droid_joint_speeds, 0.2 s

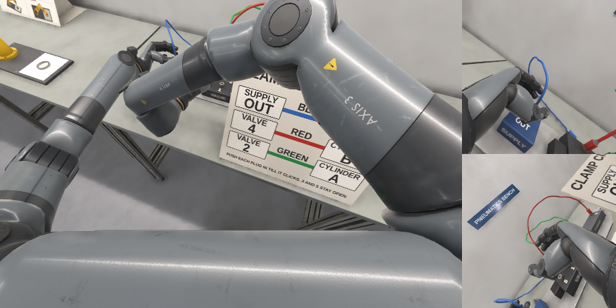R joints 106 -2 -109 68 -143 105 30, 615 105 209, 99 16 -4, 16 -98 5, 43, tips 17 17 123, 26 76 124, 6 76 125, -13 40 67. L joints 37 40 -26 68 99 -22 23, 779 210 108, 34 -88 -33, -94 -33 -8, 32, tips 17 -23 123, 26 -71 124, 6 -71 125, -13 -41 66. Torso joints 684. Base. Head 0 62. Camera 115 1 559, 47 0 -88, 0 -100 0

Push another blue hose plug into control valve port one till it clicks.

[0.00, 0.00, 0.00, -0.01, 0.00, 0.00, -0.01, 0.55, 0.000, 0.000, 0.000, 0.000, 0.000, 0.000, 0.000, 0.000, 0.000, 0.000, 0.000, 0.000, 0.13, 0.13, -0.33, 0.10, -0.07, 0.22, 0.36, 0.75, -0.001, -0.022, 0.001, 0.002, 0.017, -0.002, 0.000, 0.027, 0.000, 0.000, 0.000, 0.000, -0.003, 0.000, 0.000, 0.00, 0.00, 0.00]
